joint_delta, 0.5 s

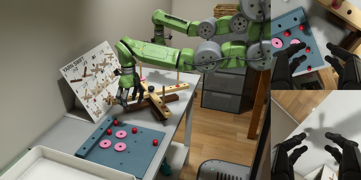R joints 16 8 52 41 44 -126 -107, 557 -333 110, 0 0 -100, -72 70 0, 45, tips 19 -30 147, 18 30 147, -18 30 146, -18 -30 146. L joints 4 -12 80 32 44 -124 105, 520 225 126, -1 -1 -100, -41 -91 1, 48, tips 19 32 147, 18 -32 147, -18 -32 147, -18 32 147. Torso joints 754. Base. Camera 143 1050 703, 34 -80 -49, -93 -36 -5

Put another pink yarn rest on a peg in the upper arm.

R500499501501500499500501i500500500m500500500r500499500 L607598383458442598470500t500500500i500500500m500500500r500501500 B500500500
